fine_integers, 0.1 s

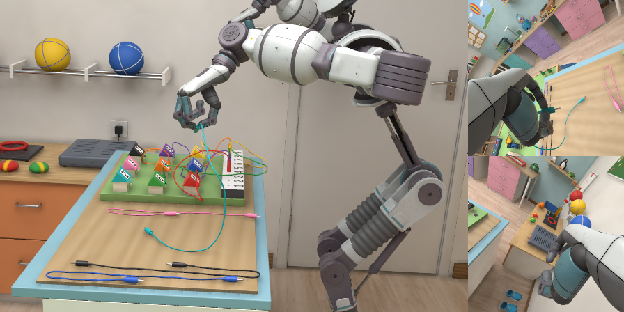R 525 -450 401, 0 0 -100, 100 0 0, 8, tips 24 39 134, 26 79 135, 9 55 93. L 539 574 297, -12 21 -97, -86 -51 -1, 0, tips 25 -45 133, 28 -71 135, 9 -56 79. Base. Camera 322 2113 688, 8 -96 -28, -99 -9 5
52471,-44990,40134,-22155,-22206,-3,761,2409,3857,13369,2606,7857,13550,874,5458,9274,53929,57421,29714,-26079,14847,3093,0,2465,-4523,13336,2820,-7128,13532,869,-5569,7890,0,0,0

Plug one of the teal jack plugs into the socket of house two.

52489,-44968,40124,-22148,-22205,-14,777,2397,3801,13310,2586,7837,13621,871,5389,9270,56075,52842,27537,-25020,15893,3591,0,2543,-5274,13017,2911,-6414,13129,869,-5591,7948,8,-7,-1
